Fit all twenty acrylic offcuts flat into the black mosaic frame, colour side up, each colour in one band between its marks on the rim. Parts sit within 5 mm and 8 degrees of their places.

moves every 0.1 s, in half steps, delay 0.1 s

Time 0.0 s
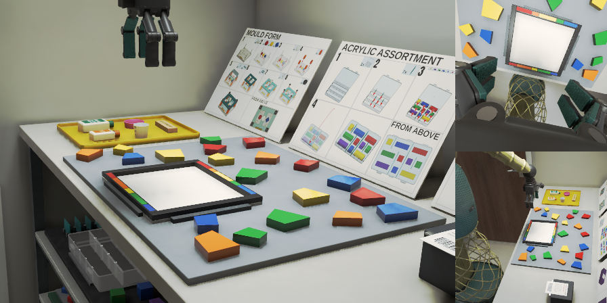C516 R467535513500600500545500411112e437401426

hold
B501500506
B504500519
R500500503 B507500537
R499502506 B509500552
B511501560
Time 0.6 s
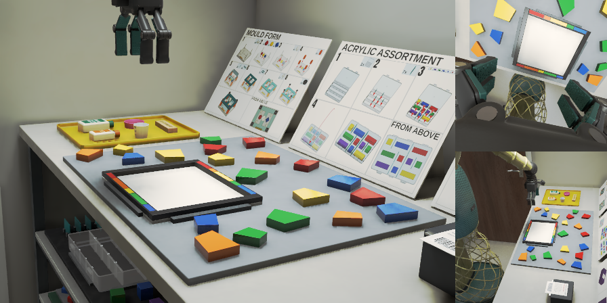C516 R461535524500600500552500414112e438401432

R497500502 B511501561
B510501555
B508500544
R501498497 B506500527
hold
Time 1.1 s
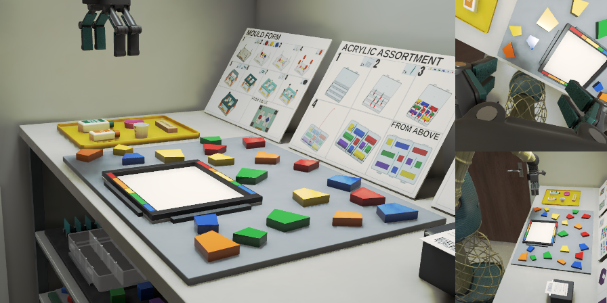C516 R443535548500600500567500426112e437401454

R502498495
hold
R500500500
hold
hold
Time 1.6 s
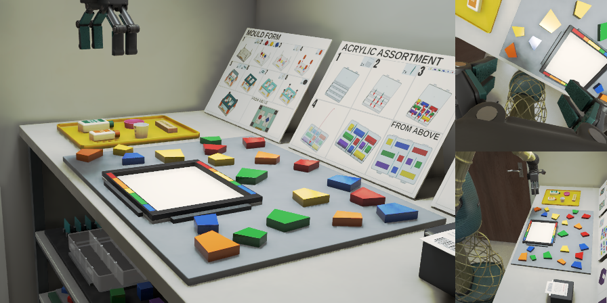C516 R442535548500600500568500427112e437400456

hold
hold
R500506500e500506500
R500520500e500520500
R500534500e500536500
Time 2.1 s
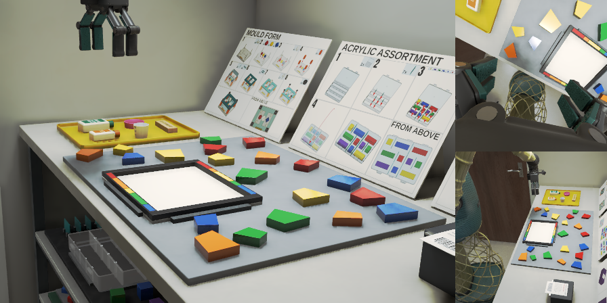C516 R442536548500600500568500427112e437401456

R500546500e499544503
R500552500e501546506
R498550501e501544506
R498542501e501540502
R500536500e499538498
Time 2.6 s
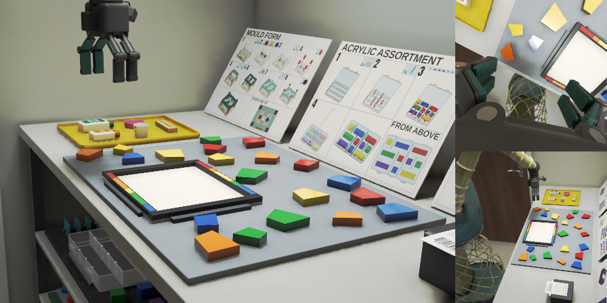C516 R442549549500600500568500426112e437412457

R500536500e499540498
R500538500e499540498
R500540500e499540498
R500534500e500538496
R499520498e499528494
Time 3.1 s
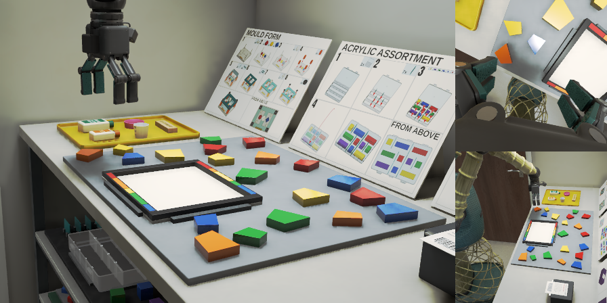C516 R442560548500600500568500427112e437423457

hold
hold
hold
hold
hold
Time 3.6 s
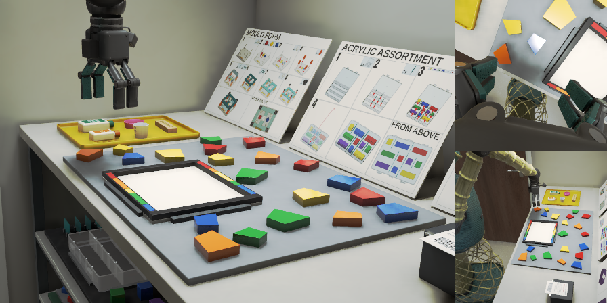C516 R442561548500600500568500427112e437426456

R520500502
R544502505500498500460
R575508507498496501460
R599512507500494500460
R615518509500494500460
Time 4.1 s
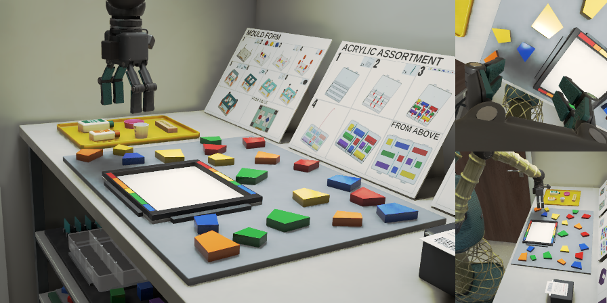C516 R454562549500600499569500428085e443429456

R627518510500494500474e579540501
R631522511499494498500e581546500
R634524512501494497500
R631524511502494499500
R631524511502494499500
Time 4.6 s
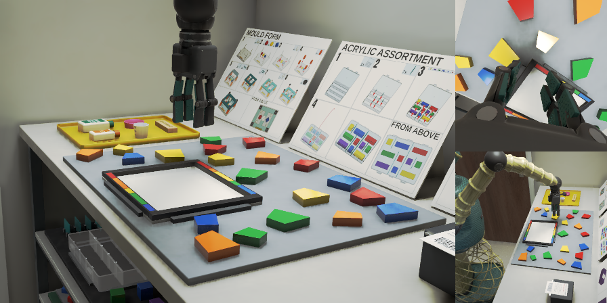C516 R489568552499600499573500432049e464440457

R631526511501492497500
R632526513501492497500
R630526513501494497500e567570508
R629528512501494497500
R620528509
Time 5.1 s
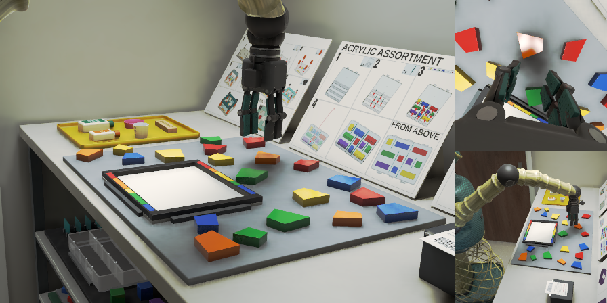C516 R525575555499600499578500437049e483457458

R602524510501496497500
R571516508501496497500
R546508506
R521502504
R505500502500498500500
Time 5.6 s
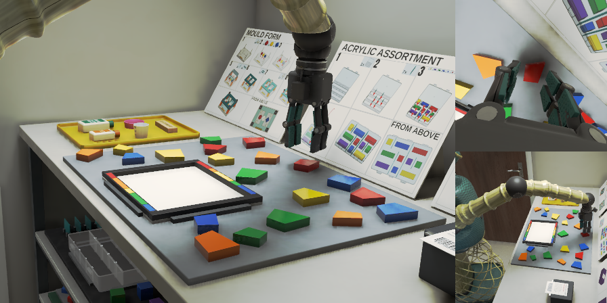C516 R546580556500600499579500439049e493472460

hold
hold
R498498501
hold
R496498502
R496498502
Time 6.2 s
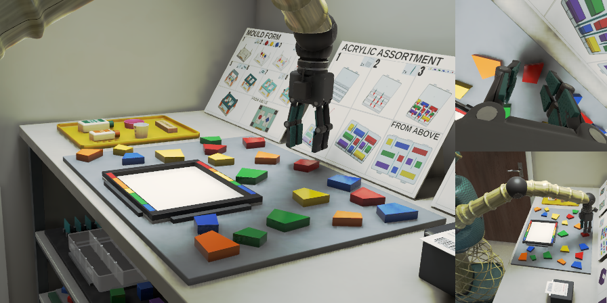C516 R546580556500600499580500440049e494473461

hold
hold
hold
R500524496
R500544491502500499500
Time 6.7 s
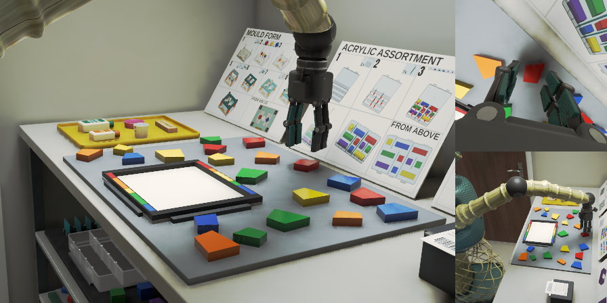C516 R546580556500600499580500440049e493473461

R500544491
R500526496
R497512499
R498502501499500498479
R498500501
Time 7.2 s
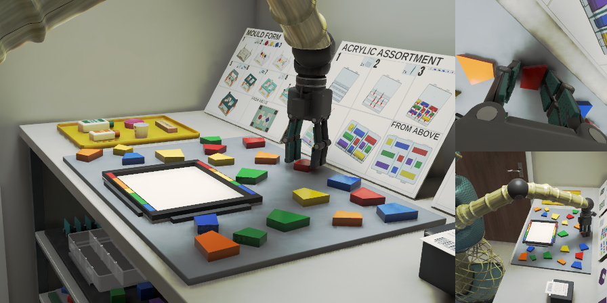C516 R546588555500600500580500440049e495475461

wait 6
R502502499
hold
hold
R502482499
R499464498e499484487
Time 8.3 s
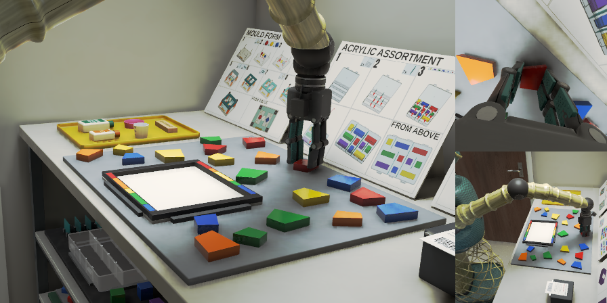C516 R546588555500600500580500440037e495475462

R482452495500502500500
R460454489500506500500
R433460481500512500500
R412466473498514501500
R396476467498516501500
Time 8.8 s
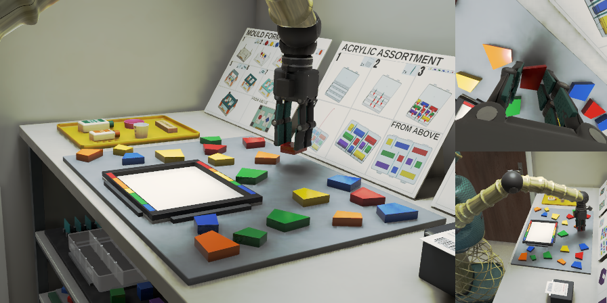C516 R536577552501600500576499435037e490464457

R388488463499518503500e449430478
R384496463499520503500e446436482
R382498464499520503500e441440489
R381498462498520501500e436442493
R381498462498520501500
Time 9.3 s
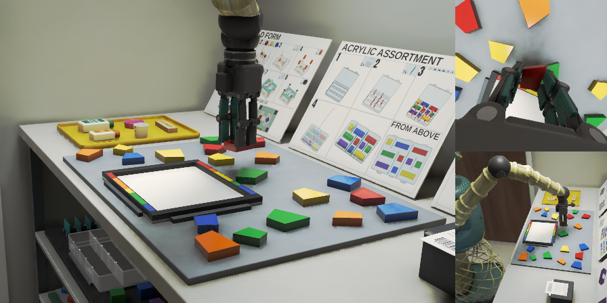C516 R506575542501600500563500423037e475445453

R384500463499518503500
R384500463499518503500
R384500463501520502500
R384500463500520500500
R394506467498518501500e433470501
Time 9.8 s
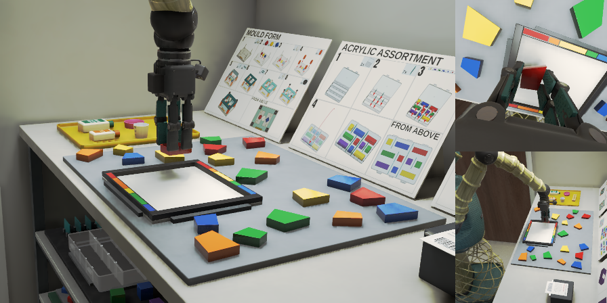C516 R474575532501600501548500412037e454431452

R411512471499514503500e450482504
R437520480499510503500e465490509
R458520488499506503500
R478514494
R493506499500502500500
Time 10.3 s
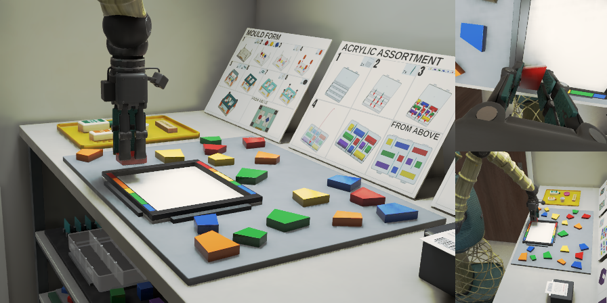C516 R455579526500600500539500408037e440426454

hold
hold
R498510501500498500500
R498522501
R500528500
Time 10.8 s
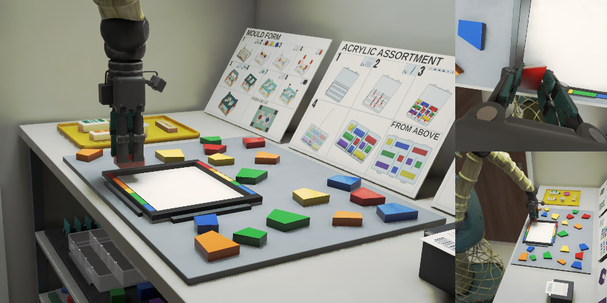C516 R455581526500600500539500408037e440427455

R499526503
R494522502
R492516501
R494508501
R496502500500500500510
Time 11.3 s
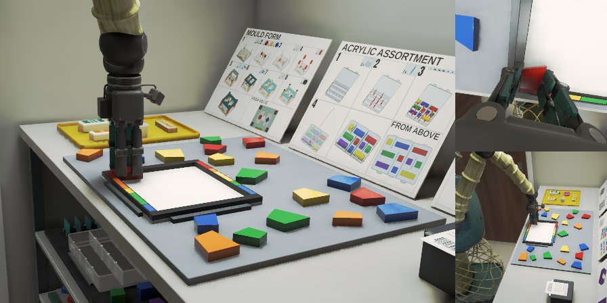C516 R454587527500600500539500408037e440430460

R498500501500500500509
hold
hold
R500496500
R499486498
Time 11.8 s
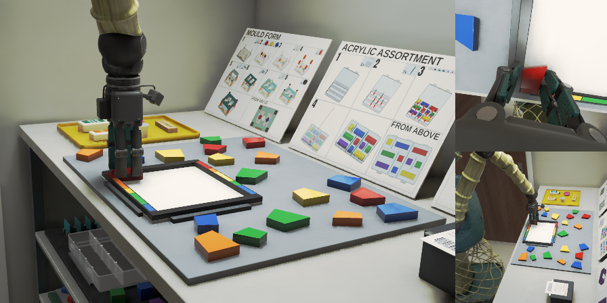C516 R454587527501600500539499408046e439430461

R501474502
R511464515500504500500
R524460531500508500507
R543468553500514500500
R555480572500520500500e522524525
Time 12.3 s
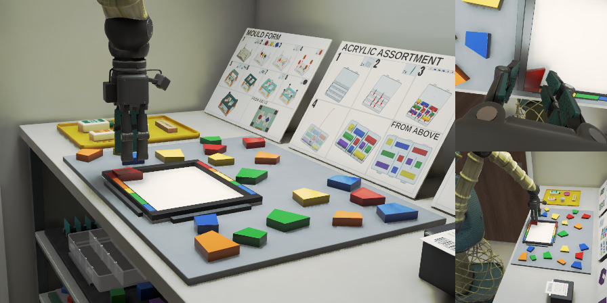C516 R458578531501600500535500406053e439428457

R565492585500524500500
R573500593500526500500
R574502596500528500500
R576502596502528499500
R576502596502526499500e525560557
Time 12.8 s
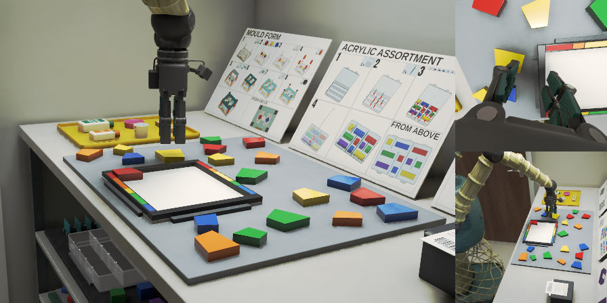C516 R476577555500600499512499401053e445438469

R576502594501526497500e525564557
R565504585501524497500
R556508574502522499500
R543516553502516499500
R528522534502510499500
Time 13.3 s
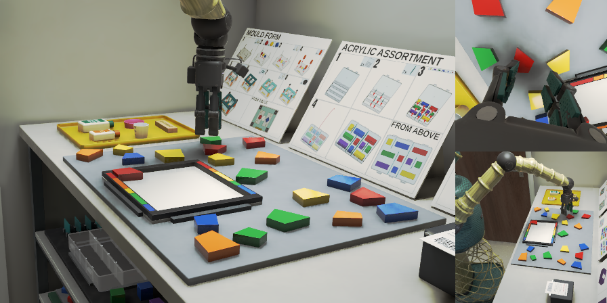C516 R494578578499600499490499401053e451455484

R512516517
hold
R500498500501500497500
hold
R500504500
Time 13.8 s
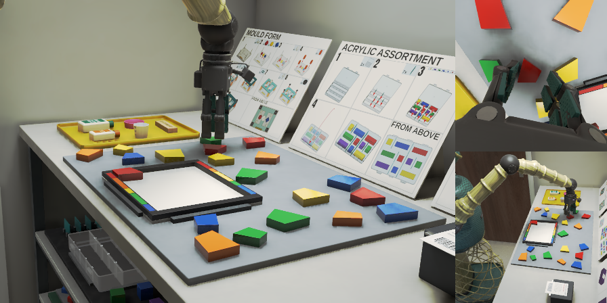C516 R497580581500600499487499401053e453461488

R498522501
R496538502502500499500
R496538502
R498526501
R498512501
